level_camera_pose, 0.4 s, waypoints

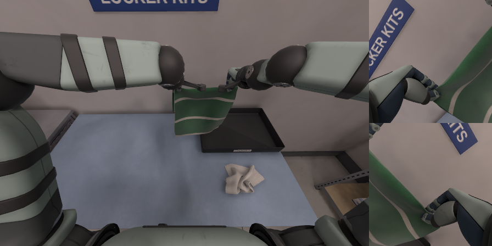R 173 287 427, 0 94 34, -1 -34 94, 2, tips 12 27 105, 14 41 105, 3 41 106, -10 38 102. L -22 288 431, 0 94 33, 1 33 -94, 2, tips 12 -26 105, 16 -40 105, 3 -40 106, -11 -39 103. Base. Head 0 50. Camera 1467, 0 77 64, 100 0 0
R543572357500594534499466594002t500500500i500500500m500500500r500500500 L494572358500594533501533406002t500500500i500500500m500500500r500500500 B500500500 E500500

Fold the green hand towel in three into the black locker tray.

R543572357500594534499466594000t502517494i502490496m501495498r500501500 L494572358500594534501534406000t502482494i500510496m501506497
